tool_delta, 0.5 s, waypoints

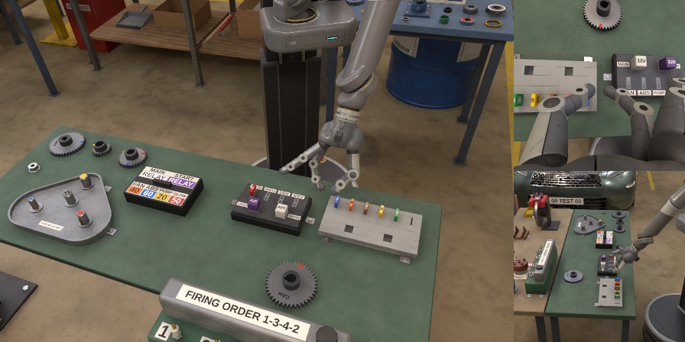R 135 811 805, -28 82 -50, -91 -6 40, 13, tips 0 -19 176, 30 121 160, 0 17 178, -30 124 158. Base. Camera 914, -5 68 73, 100 7 0

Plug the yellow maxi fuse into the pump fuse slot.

R480366489503499499501t500499500i500505496m500501500r500502498 B500500500
